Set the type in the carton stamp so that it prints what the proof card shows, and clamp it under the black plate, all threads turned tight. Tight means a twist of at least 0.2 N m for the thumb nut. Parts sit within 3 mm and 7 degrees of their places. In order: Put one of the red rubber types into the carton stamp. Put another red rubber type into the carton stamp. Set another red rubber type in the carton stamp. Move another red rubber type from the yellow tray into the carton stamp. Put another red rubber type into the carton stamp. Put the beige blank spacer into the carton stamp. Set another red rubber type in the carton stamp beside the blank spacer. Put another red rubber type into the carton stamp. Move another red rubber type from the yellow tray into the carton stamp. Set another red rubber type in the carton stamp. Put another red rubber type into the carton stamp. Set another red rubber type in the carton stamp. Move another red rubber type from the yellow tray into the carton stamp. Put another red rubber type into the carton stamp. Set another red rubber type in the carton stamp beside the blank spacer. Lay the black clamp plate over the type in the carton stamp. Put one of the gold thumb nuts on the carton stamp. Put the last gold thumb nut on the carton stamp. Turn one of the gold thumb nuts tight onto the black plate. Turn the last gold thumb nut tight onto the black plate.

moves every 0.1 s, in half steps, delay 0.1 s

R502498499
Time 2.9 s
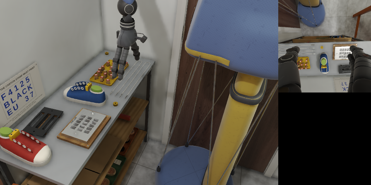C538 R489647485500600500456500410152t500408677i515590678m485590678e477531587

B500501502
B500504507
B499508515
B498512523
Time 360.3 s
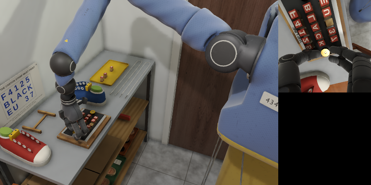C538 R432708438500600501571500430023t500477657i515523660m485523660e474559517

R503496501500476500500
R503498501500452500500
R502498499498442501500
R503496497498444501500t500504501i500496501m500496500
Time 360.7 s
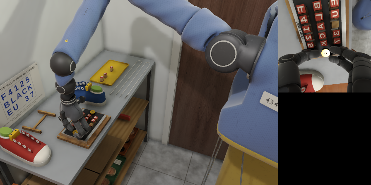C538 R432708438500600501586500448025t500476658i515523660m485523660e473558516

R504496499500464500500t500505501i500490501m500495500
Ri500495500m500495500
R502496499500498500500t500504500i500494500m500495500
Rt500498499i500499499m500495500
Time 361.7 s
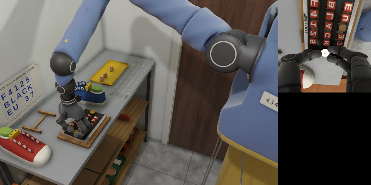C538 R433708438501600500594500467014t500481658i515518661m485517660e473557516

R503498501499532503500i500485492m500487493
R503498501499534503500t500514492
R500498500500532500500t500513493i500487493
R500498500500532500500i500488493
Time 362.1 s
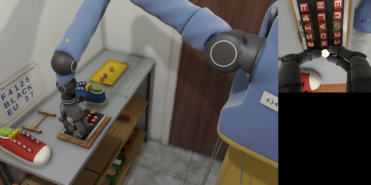C538 R433707438500600500587500450014t500481658i515516661m485518661e474557516

R500498500500534500500t500512494i500489494m500486493
R499498498500532500500t500511494i500490494
R499498498500520500500i500491494
Ri500492494
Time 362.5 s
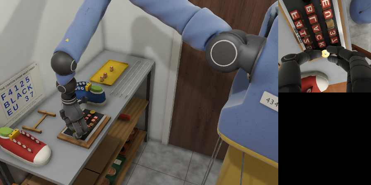C538 R433708438500600500574500432013t500481658i515514661m485520661e474558517

Rt500510495
Rt500509495i500493494m500486492
Ri500494495m500487493
Rt500504498i500497498m500493497
Rt500499500i500501500m500500501
Rt500498500i500502500m500501500
Rt500497500i500503500m500503500
Rt500495501i500505500m500505500
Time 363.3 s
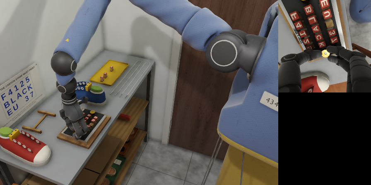C538 R433707438500600501572501431014t500481657i515515661m485520662e474558517

Rt500492501i500510499m500506499
Rt500492502i500510499m500502499
Ri500506499m500499499
Ri500501500
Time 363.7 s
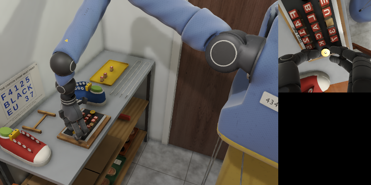C538 R432708438500600500571500430029t500473659i515524660m485525661e474558517

Rt500499500i500499500
R504490500
R504482500t500498500i500501500m500501499
R503468501t500491500i500509500m500510499
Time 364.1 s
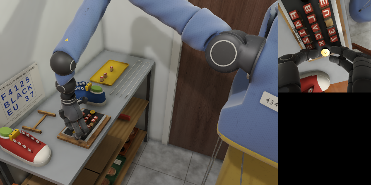C538 R433707438500600500571500430029t500472659i515524660m485524661e474558517

R503454501t500489507i500517511m500518511
R502444499t500482516i500523518m500524518
R504444499t500483516
R502444499i500509507
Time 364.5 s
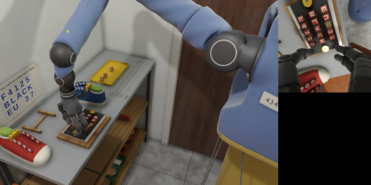C538 R433697438500600500571500430068t500456671i515546675m485546675e477552518

R503446501
R503446501
R502444499
R504452499
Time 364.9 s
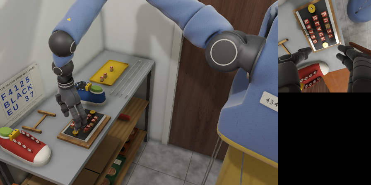C538 R433686438500600500571500430080t500448677i515551678m485550678e481545519

R504464500
R503478501
hold
hold
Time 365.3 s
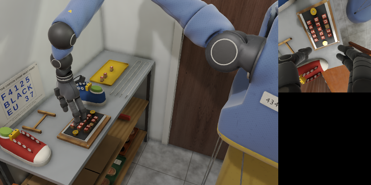C538 R433680438500600500571500430080t500448677i515551678m485550678e484541519

hold
hold
hold
hold
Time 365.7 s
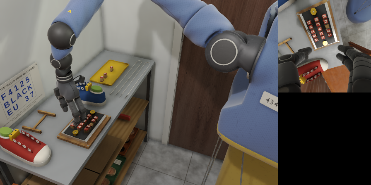C538 R433680438500600500571500430080t500448677i515551678m485550678e484541519

hold
hold
hold
hold
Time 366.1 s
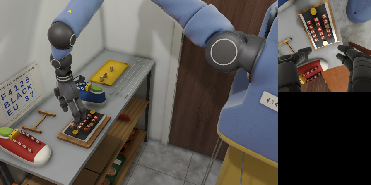C538 R433680438500600500571500430080t500448677i515551678m485550678e484541519

done
